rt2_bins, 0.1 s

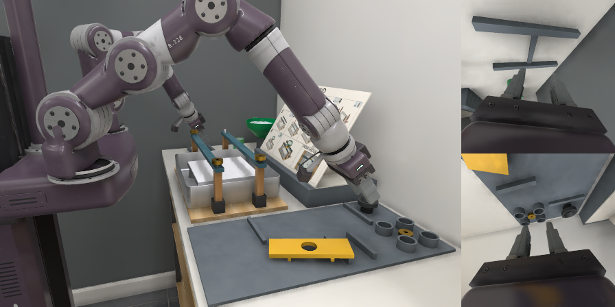R 643 -304 128, 62 2 -79, 1 100 4, 34. L 425 489 79, 45 36 -81, -16 93 33, 50. Base. Camera 192 -804 406, 26 92 -30, 96 -27 -1

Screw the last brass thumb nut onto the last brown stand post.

0 140 125 120 126 119 128 163 128 128 128 128 128 128 119 128 128 128
